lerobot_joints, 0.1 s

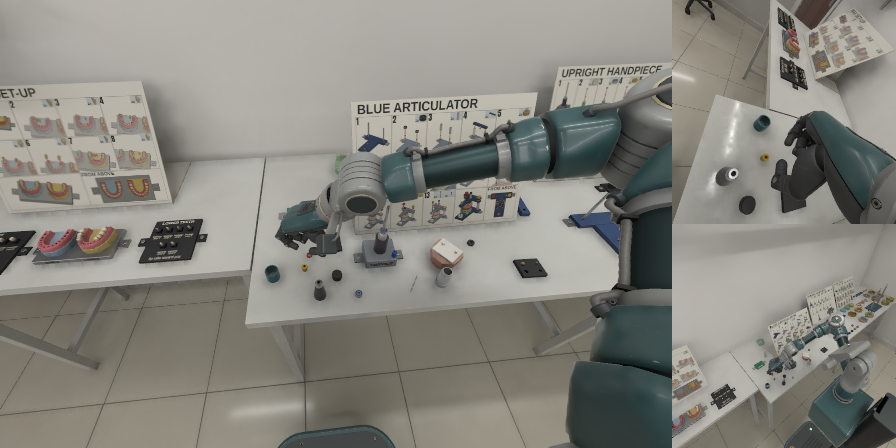R joints 109 37 -119 118 84 -32 18, 454 23 69, 0 -1 -100, 42 91 -1, 11, tips 17 28 106, 17 66 108, 6 43 74, -10 40 66, -22 39 59. Torso joints 562. Base. Head -6 49. Camera 131 -10 520, 65 -6 -75, -10 -100 0
{"j1.pos": 109.3, "j2.pos": 37.4, "j3.pos": -119.4, "j4.pos": 118.1, "j5.pos": 83.9, "j6.pos": -32.2, "j7.pos": 18.2, "grip.pos": 12, "thumb_x.pos": 16.9, "thumb_y.pos": 28.2, "thumb_z.pos": 106.4, "index_x.pos": 17.4, "index_y.pos": 66.0, "index_z.pos": 107.5, "middle_x.pos": 6.4, "middle_y.pos": 43.2, "middle_z.pos": 74.4, "ring_x.pos": -10.1, "ring_y.pos": 40.4, "ring_z.pos": 65.5, "little_x.pos": -21.6, "little_y.pos": 39.5, "little_z.pos": 59.0, "t1.pos": 561.5, "forward.pos": 0.0, "left.pos": 0.0, "turn_left.pos": 0.0, "pan.pos": -5.6, "tilt.pos": 48.8}

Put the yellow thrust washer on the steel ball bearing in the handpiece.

{"j1.pos": 106.9, "j2.pos": 35.6, "j3.pos": -121.0, "j4.pos": 117.6, "j5.pos": 77.4, "j6.pos": -30.1, "j7.pos": 23.2, "grip.pos": 12, "thumb_x.pos": 16.9, "thumb_y.pos": 27.6, "thumb_z.pos": 106.4, "index_x.pos": 17.2, "index_y.pos": 66.3, "index_z.pos": 107.5, "middle_x.pos": 6.4, "middle_y.pos": 43.3, "middle_z.pos": 74.6, "ring_x.pos": -10.1, "ring_y.pos": 40.4, "ring_z.pos": 64.9, "little_x.pos": -21.1, "little_y.pos": 39.5, "little_z.pos": 58.2, "t1.pos": 562.2, "forward.pos": 0.0, "left.pos": -0.2, "turn_left.pos": 0.0, "pan.pos": -5.6, "tilt.pos": 48.8}
